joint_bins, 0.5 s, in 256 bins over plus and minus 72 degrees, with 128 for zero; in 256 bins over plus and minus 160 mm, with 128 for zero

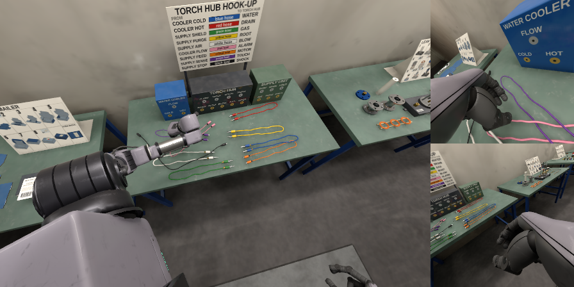R joints 0 42 123 76 -75 28, 421 -243 278, -29 63 -72, 95 27 -14, 22, tips 15 29 124, 22 66 125, 5 66 125, -11 40 66, -27 38 60. L joints -13 35 98 4 -107 131, 272 568 101, 4 5 -100, 62 -78 -2, 23, tips 15 -28 124, 22 -66 126, 5 -65 125, -11 -40 66, -27 -38 59. Torso joints 632. Base. Head 58 62. Camera 194 54 876, 25 40 -88, 85 -53 0

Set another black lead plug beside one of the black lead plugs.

128 128 128 128 128 128 59 128 128 128 128 128 128 128 128 128 128 128 128 128 128 128 145 103 121 93 140 90 61 128 128 128 128 128 128 128 128 128 128 128 128 128 128 128 128 128 128 128 128 128
